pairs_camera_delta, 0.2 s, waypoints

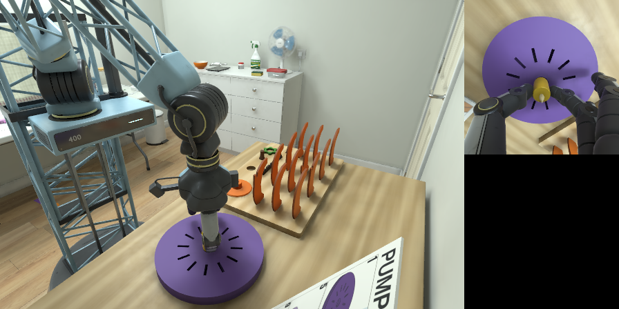R -50 173 573, 2 88 48, -20 -47 86, 24, tips 0 -25 175, 30 95 177, 0 22 178, -30 95 177. Camera 475, -1 -89 -46

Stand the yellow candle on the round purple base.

position x=+0 y=+5 z=+3 grip=-15 thumb thumb_x=+0 thumb_y=+11 thumb_z=-3 index index_x=+0 index_y=+0 index_z=+0 middle middle_x=+0 middle_y=-16 middle_z=-6 ring ring_x=+0 ring_y=+0 ring_z=+0
